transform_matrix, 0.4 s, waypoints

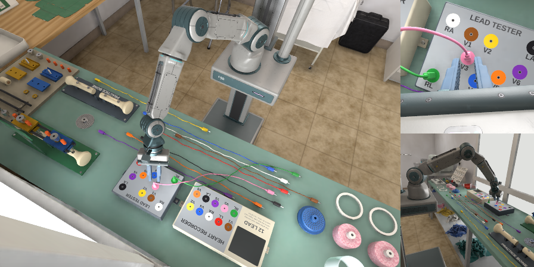R 753 -62 100, 47 24 -85, 45 -89 0, 22. Base. Camera 951 207 958, -46 -22 -86, -49 87 5
matrix: 0.756 0.450 0.475 0.753 0.379 -0.893 0.243 -0.062 0.533 -0.004 -0.846 0.100; gripper: 0.022
base: 0.000 0.000 0.000

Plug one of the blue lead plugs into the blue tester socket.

matrix: 0.754 0.605 0.254 0.689 0.573 -0.796 0.193 -0.100 0.319 0.000 -0.948 0.163
